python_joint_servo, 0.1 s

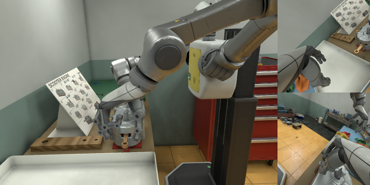R joints 76 4 -57 96 89 -70 -1, 408 284 907, -25 -1 -97, -24 97 5, 0, tips 18 39 122, 19 62 124, 7 48 70, -11 45 62. L joints 28 129 -43 112 137 -35 -24, 459 599 1002, 0 0 -100, -97 25 0, 58, tips 13 -14 134, 26 -88 135, 7 -88 135, -11 -44 71. Torso joints 613. Base. Camera 405 1033 1243, 2 -96 -30, -100 -1 -4
right.servo_j([1.320, 0.072, -0.997, 1.667, 1.550, -1.222, -0.020])
right.gripper.move(0.000)
right.move_thumb(0.018, 0.039, 0.122)
right.move_index(0.019, 0.062, 0.124)
right.move_middle(0.007, 0.048, 0.070)
right.move_ring(-0.011, 0.045, 0.062)
left.servo_j([0.488, 2.247, -0.756, 1.949, 2.383, -0.602, -0.417])
left.gripper.move(0.058)
left.move_thumb(0.013, -0.014, 0.134)
left.move_index(0.026, -0.088, 0.135)
left.move_middle(0.007, -0.088, 0.135)
left.move_ring(-0.011, -0.044, 0.071)
torso.move(0.613)
base.move(0.000, 0.000, 0.000)

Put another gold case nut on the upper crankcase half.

right.servo_j([1.317, 0.073, -1.000, 1.670, 1.547, -1.220, -0.019])
right.move_thumb(0.020, 0.043, 0.121)
right.move_index(0.020, 0.057, 0.122)
right.move_middle(0.007, 0.048, 0.069)
right.move_ring(-0.011, 0.046, 0.062)
left.gripper.move(0.059)
left.move_thumb(0.013, -0.013, 0.133)
left.move_middle(0.007, -0.089, 0.135)
